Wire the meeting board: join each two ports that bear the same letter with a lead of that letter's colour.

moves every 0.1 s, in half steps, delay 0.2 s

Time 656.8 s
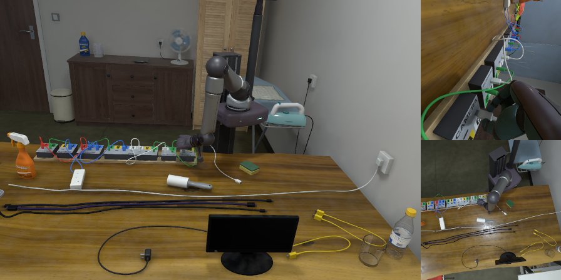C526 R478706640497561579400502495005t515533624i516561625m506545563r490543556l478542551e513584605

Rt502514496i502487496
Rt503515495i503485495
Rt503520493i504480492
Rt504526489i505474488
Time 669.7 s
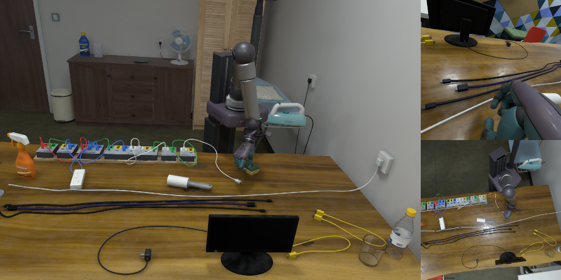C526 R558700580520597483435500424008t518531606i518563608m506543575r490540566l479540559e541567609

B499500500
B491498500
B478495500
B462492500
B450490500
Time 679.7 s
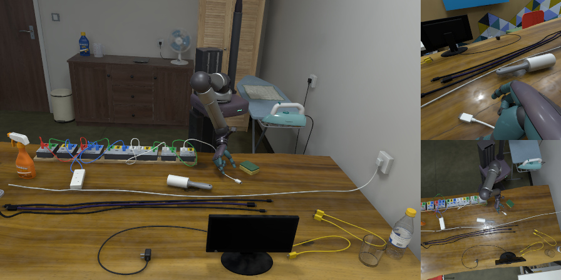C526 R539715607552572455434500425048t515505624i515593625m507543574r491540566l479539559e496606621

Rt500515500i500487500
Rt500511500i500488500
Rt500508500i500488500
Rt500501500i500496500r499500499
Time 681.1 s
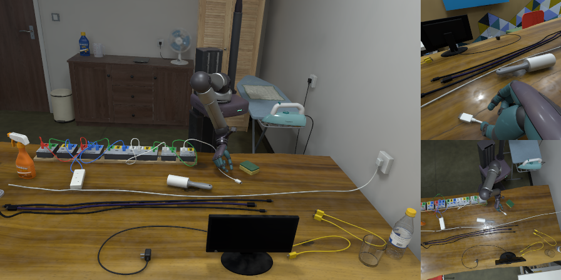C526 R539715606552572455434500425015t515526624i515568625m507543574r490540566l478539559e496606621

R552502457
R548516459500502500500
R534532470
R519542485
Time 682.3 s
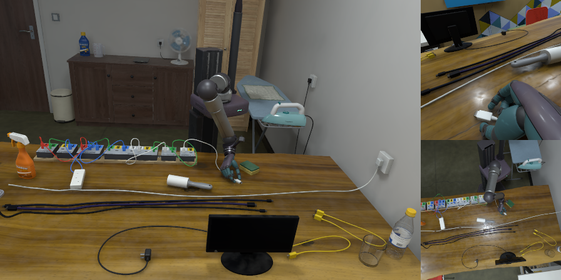C526 R549724597552572454434500425015t516525624i515568625m507543574r490540566l478539559e504614616

Rt499503500i500498500
Rt499505500i500496500
hold
Rt499505500i500495500
Rt499505500i500495500
Ri500495500
Rt498506500i500495500
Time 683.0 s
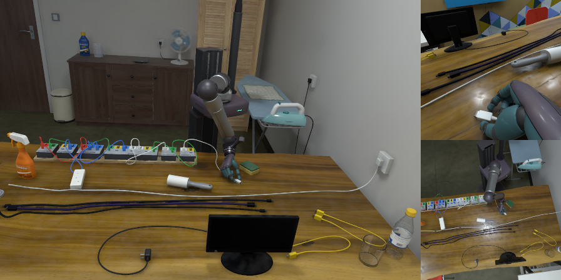C526 R550724597552572454434500425010t516529625i516565626m507543574r490540566l478539559e504614616

Rt498506500i500494500
Rt499503499i500497499
Rt499509497i501491497m500500499r500500499l501500499
Rt500516494i502484494m500500497r500500497l501500497
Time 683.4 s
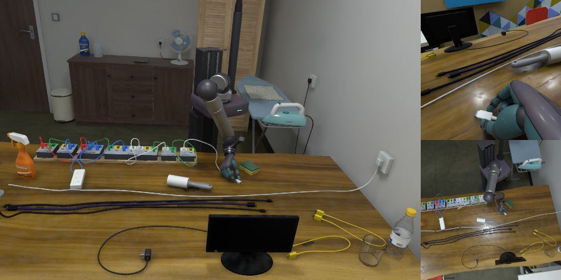C526 R549724597552572454434500425005t517532626i516561626m507543574r490540566l478539559e504614616

Rt500519493i503482493
Ri503482493m500500497r500500497
Rt501519493i504481493m500500497r500500497l501500498
Ri503481493m500500497l501501498
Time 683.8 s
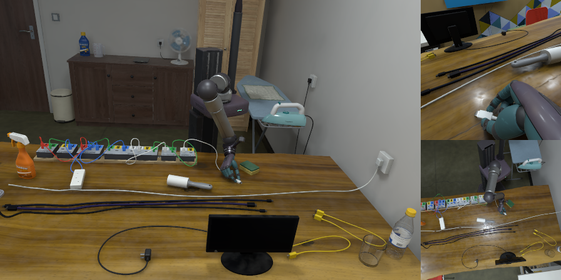C526 R550724597552572454434500425003t516534624i516560625m507543571r490540563l479539557e504614616

hold
Rt500518494m500500497r500500497l500500498
hold
Rm500500497l500500498
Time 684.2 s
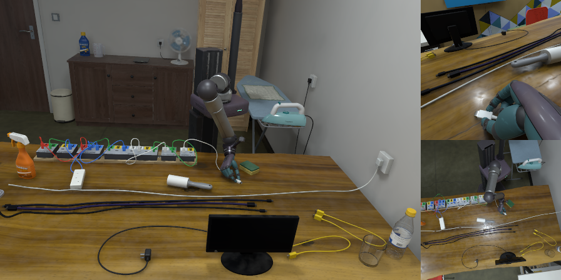C526 R550724597552572454434500425003t516534624i516560625m507543568r490540561l479540555e504614616

R498492504m500500497r500501498l500501498
R498478504502502502500e494482506
R490446505500504508500t501517494i503482493m500501498r500501498
R482414507499508516500t501511496i502488496r500501499l500501499
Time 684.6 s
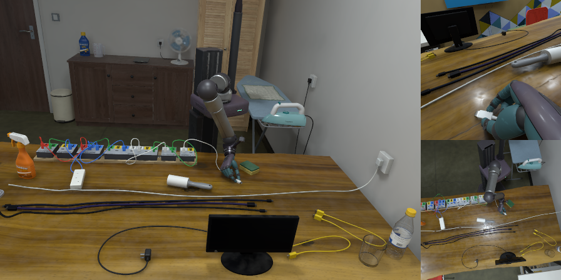C526 R550723597551573454434500425003t516534624i515560625m507544565r490541558l479540552e504613617

R469386512500512528500t500508497i501491497m500501499
R459372516500518540500t501509497i502490497r499502499
R441374521505522550500t501512497i502488497e537358558
R425388524507526558500t501514496i502487496e537372562
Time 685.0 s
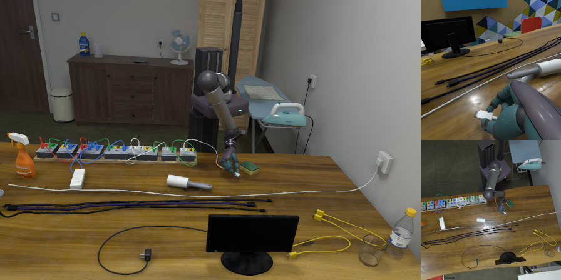C526 R545708598540578452430492429004t516533624i516560625m507545563r490542557l478542551e507594622

R401410529515530559500t501516495i502485494
R384430532519534561500t502517494i503482493
R368448535527536557500t502519494i504481493
R358464538531538552500t502519493e492454540
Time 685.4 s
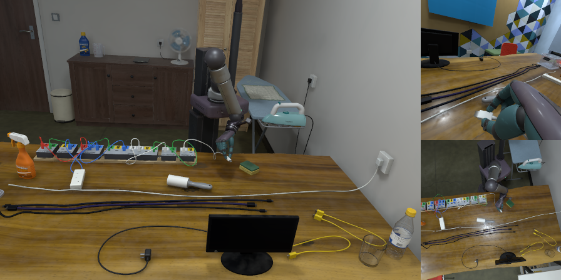C526 R530690603504588453426471439004t516534624i516560625m507545563r490543556l478542551e512573633

R352474538535538546500e478468533
R350482536536540540500i501481492e469480526
R350488534540540534500e465486524
R348494534540538528500e461494518
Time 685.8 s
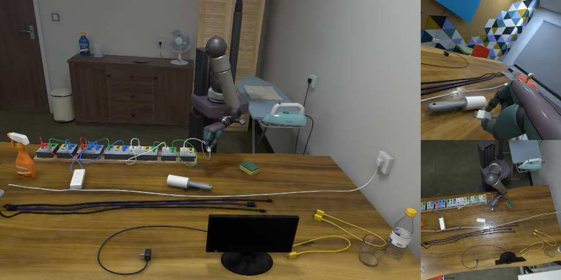C526 R504684610468591473424458449003t516534624i519560626m507545563r490543556l478542551e509566640

R348498534541538522500e455496518
R346500536541538516500e449500519
R346500536542538508500e445504519
R344500536542536504500e441508517
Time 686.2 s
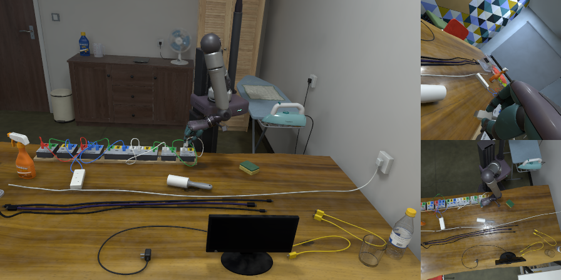C526 R477683617451587505420457457004t516534624i516560625m507545563r490543556l478542551e501565643

R342502535542536498500e437514515
R342506537540536494500e433524514
R342508537537536486500
R342512537535536482500
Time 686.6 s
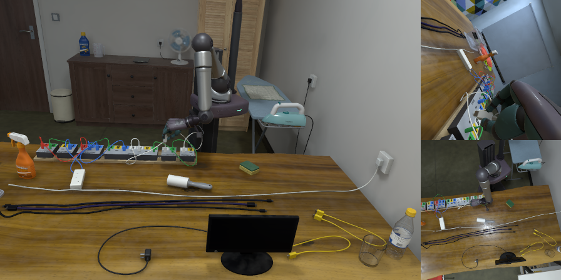C526 R449683624455580538412466467004t516534624i516560625m507545563r490543556l478542551e490567646

R346520536533534474500
R354532534530532470500t503519494
R377556531524526471500
R407580523517520475500
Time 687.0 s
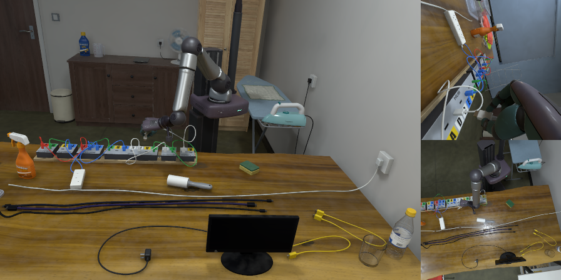C526 R422686631476574563403484482004t516534624i516560625m507545563r490543556l478542551e476576648

R447582515509512483500
R476564507
R494534502t499520493
R500514502t498515495i502486495
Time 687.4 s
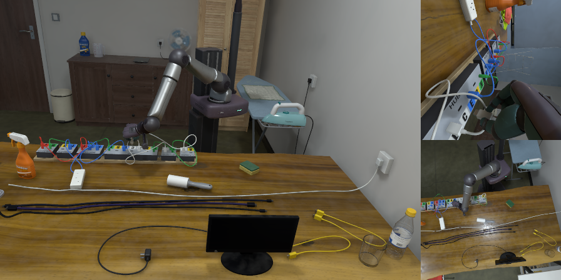C526 R407698635495569572400500493004t518533625i516559625m507545563r490543556l478542551e465591647

Rt498509497i501491497
hold
hold
Rt499510497
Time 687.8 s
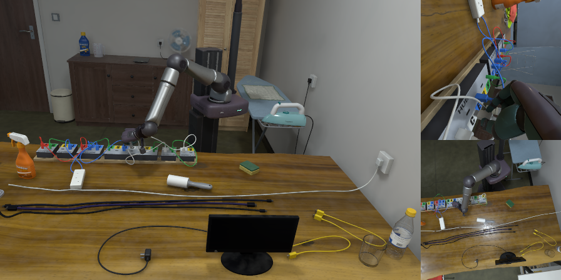C526 R407702635495569572400500493005t517533625i516560625m507545563r490543556l478542551e465592646

hold
R502498502
hold
hold
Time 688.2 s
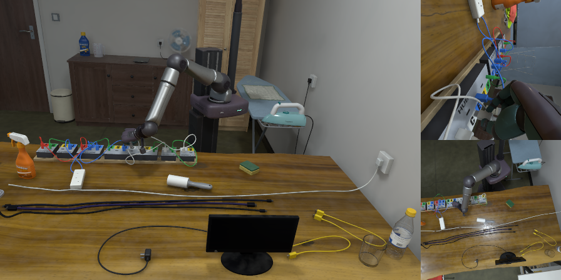C526 R407702635495569572400499493005t516533625i516560625m507545563r490543556l478542551e465592646

R502504500502500498500
R502512500506500496500
R504516498
R502518498504500498500
R502516500
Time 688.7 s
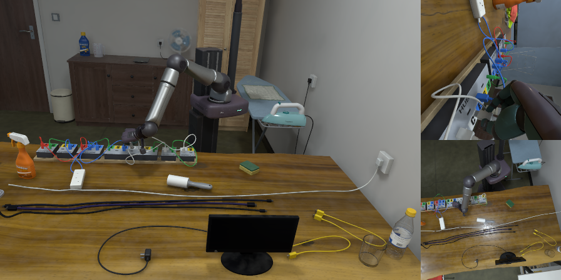C526 R407703635496567574400501493005t516533625i516560625m507545563r490543556l478542551e464594645

R500512502
R500508502
R502506502
R502506502
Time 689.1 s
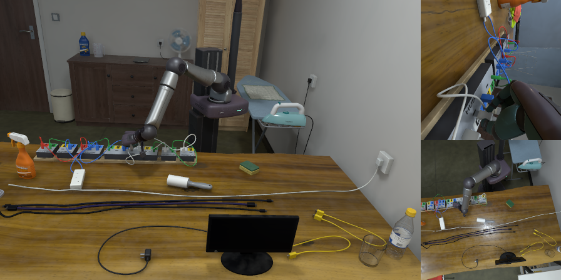C526 R407705635496567574400502493005t516533625i516560625m507545563r490543556l478542551e464596645

Rt500511497
R502504502t501513496i502488496
Rt501514496i502486496
Rt501516495i502485495
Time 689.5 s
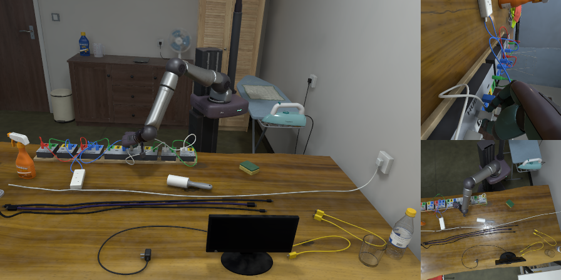C526 R407706635496567574400502493004t515533624i516560625m507545563r490543556l478542551e464597644

Rt502518494i503483494
Rt502519493i503481492
hold
R502498502i503481493
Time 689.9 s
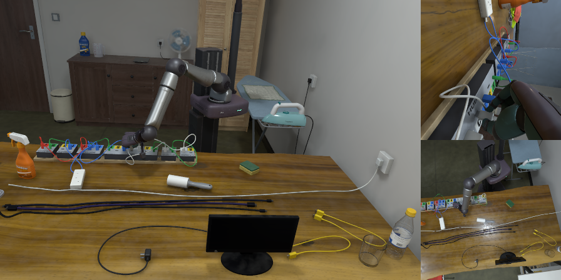C526 R407706635496567574400502493004t515534624i516560625m507545563r490543556l478542551e464597644

R502492502
R502492502500502506500
R502492502501502510500t501513496i502486495
R502496502501502510500t501509498i502491497
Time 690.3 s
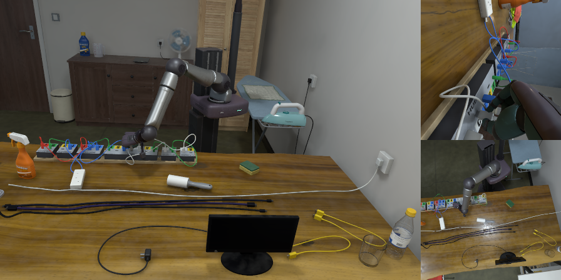C526 R407706635496567574400502493003t515534624i515560626m507545563r490543556l478542551e464596644

hold
R502502504
R502506502
R502508502
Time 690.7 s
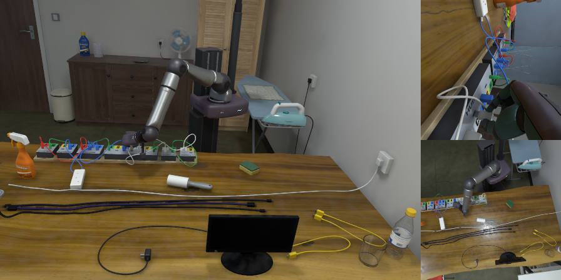C526 R407705635493566575400497494004t515533625i516560625m507545563r490543556l478542551e465597643

hold
R502506502t501511497i501490497
R502506502t501512496i501488496
Rt502514495i502486495
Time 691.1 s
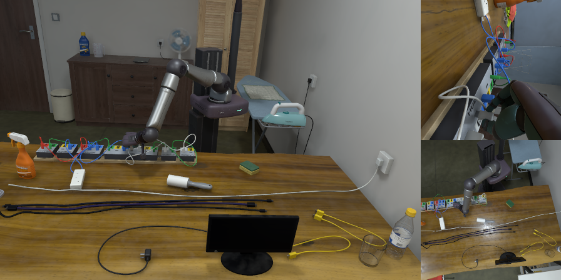C526 R407706635493566575400496494004t514533625i516560625m507545563r490543556l478542551e465598643

Rt503516495i503484495
Rt503518494i503483494
Rt503519494i503481493
hold
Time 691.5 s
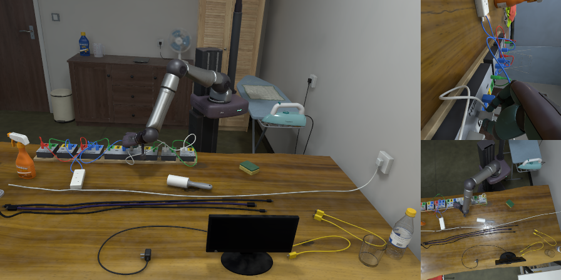C526 R407706635493566575400496494004t514534624i516560626m507545563r490543556l478542551e465598642

Rt503522492i504477491
R502504504500504500500t504528488i505472487
R504504504500506500500t505529487i506471486
R506506504
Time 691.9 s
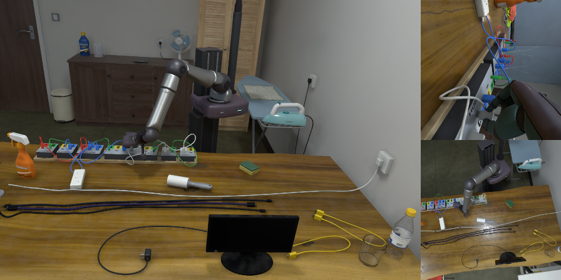C526 R407707635493566575400496495003t514534624i516560625m507545563r490543556l478542551e465598642

R508508504
R502508504
R498510504i506470486
R500510504
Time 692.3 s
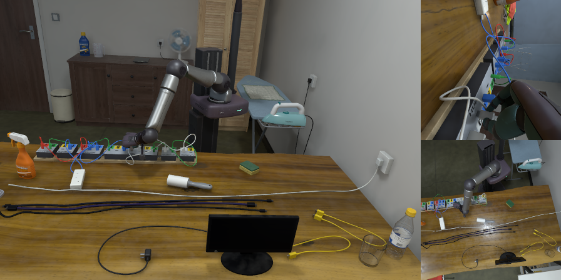C526 R407707635495566575400496497002t514535624i515561625m507545563r490543556l478542551e465599642

R504510504
hold
hold
R508508506
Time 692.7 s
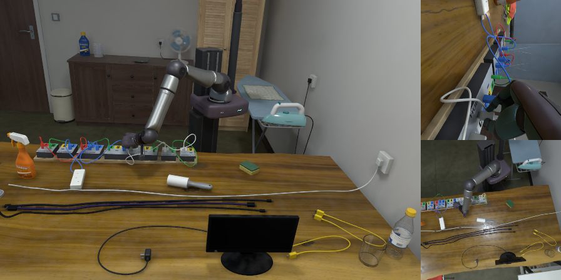C526 R407707634495566575400496497002t512536624i515561626m507545563r490543556l478542551e465600642

R510510505498502498500
R512510505
R512510505
R508510506
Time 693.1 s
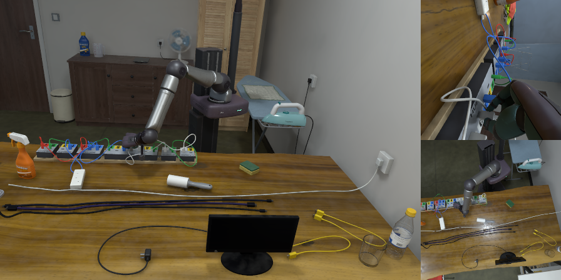C526 R407707634495566575400496497002t512536623i515561626m507545563r490543556l478542551e465600642

R502512504
R502512504
R506512506
hold
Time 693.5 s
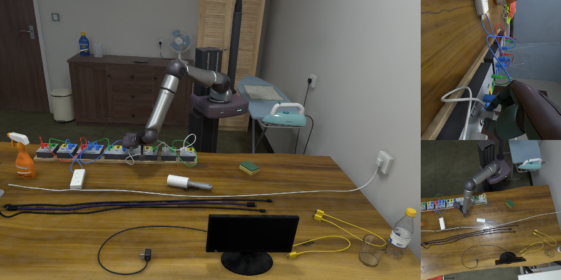C526 R407708634495566575400496497002t512536623i515561626m507545563r490543556l478542551e465600642

hold
hold
R504504504t506524490i505472488m500500501r500500501l500500501
R502500502t505512496i503484494m500498503r500498503l501498502
R502498502t503497500i500499499m499500506r500499505l500499504
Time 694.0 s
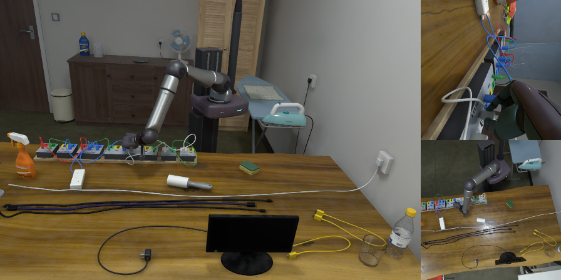C526 R407708634495566575400495497002t512536623i515561626m507545563r490543556l478542551e465600642

R502498502498500498500t503491501i499505500m499499506r500499505l500498505
R500488506486498495500t502491501i499506500m500500505r500499504l500499504
R497476510472494494500t502493501m500500502r500500502
R495464514462492492500t500498500i499504499m500500502r500500502l501500502
